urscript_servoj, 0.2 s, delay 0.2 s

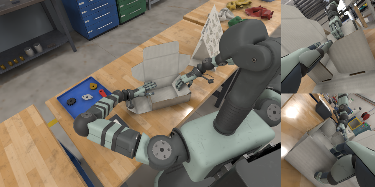R joints 127 46 34 113 4 -26 -96, 446 -110 50, 3 23 -97, 13 96 23, 38, tips 13 13 104, 17 63 104, 3 65 105, -10 63 102. L joints 101 52 52 98 -4 -35 -85, 481 102 28, -12 -54 -84, -37 80 -47, 40, tips 57 -75 72, 28 -123 78, 5 -132 82, -20 -125 76. Torso joints 617. Base. Camera -117 311 814, 62 -17 -76, -34 -94 -7
servoj([2.2130, 0.8065, 0.5891, 1.9753, 0.0636, -0.4513, -1.6684]) # right
rq_move(133) # right
set_thumb([0.013, 0.013, 0.104]) # right
set_index([0.017, 0.063, 0.104]) # right
set_middle([0.003, 0.065, 0.105]) # right
set_ring([-0.010, 0.063, 0.102]) # right
servoj([1.7580, 0.9137, 0.9086, 1.7178, -0.0631, -0.6118, -1.4912]) # left
rq_move(128) # left
set_thumb([0.057, -0.075, 0.072]) # left
set_index([0.028, -0.123, 0.078]) # left
set_middle([0.005, -0.132, 0.082]) # left
set_ring([-0.020, -0.125, 0.076]) # left
set_torso([0.617])
set_base([0.000, 0.000, 0.0000])

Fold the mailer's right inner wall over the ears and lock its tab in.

servoj([2.2527, 0.7075, 0.5805, 1.9626, 0.1486, -0.4394, -1.6227]) # right
rq_move(223) # right
set_thumb([0.016, 0.053, 0.089]) # right
set_index([0.017, 0.038, 0.098]) # right
set_middle([0.004, 0.050, 0.101]) # right
set_ring([-0.010, 0.055, 0.101]) # right
servoj([1.7385, 0.9029, 0.9034, 1.7025, -0.0587, -0.6193, -1.4835]) # left
rq_move(110) # left
set_thumb([0.060, -0.069, 0.075]) # left
set_index([0.029, -0.123, 0.079]) # left
set_ring([-0.022, -0.120, 0.084]) # left
set_base([0.000, 0.000, -0.0002])
